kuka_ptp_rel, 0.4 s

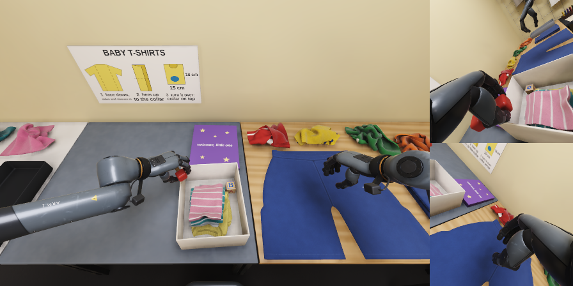R joints -17 35 28 117 -123 78 157, 427 -372 244, 0 -1 -100, 97 26 0, 30, tips 17 24 123, 26 70 125, 6 70 124, -15 70 121. L joints 23 77 -62 127 30 -12 29, 469 118 196, 19 -27 -94, -57 75 -34, 30, tips 16 -22 123, 25 -68 124, 6 -69 125, -14 -42 57. Torso joints 776. Base. Head 0 49. Camera 128 0 748, 66 0 -75, 0 -100 0

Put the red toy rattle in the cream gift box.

L: PTP_REL {A1 12.63, A2 -0.02, A3 -13.63, A4 3.31, A5 6.45, A6 2.60, A7 -8.25}
L: GRIP(14.6)
